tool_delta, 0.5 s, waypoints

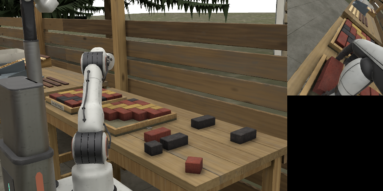R -307 538 1950, 0 100 0, -60 0 80, 77, tips 21 0 177, 22 133 179, 9 64 89, -14 60 80, -31 59 72. Base. Camera 630, -1 25 97, 100 3 0

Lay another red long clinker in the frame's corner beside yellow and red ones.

R501503528500500500485t501539499i502463500m500499500r500500500l501500501 B500500500
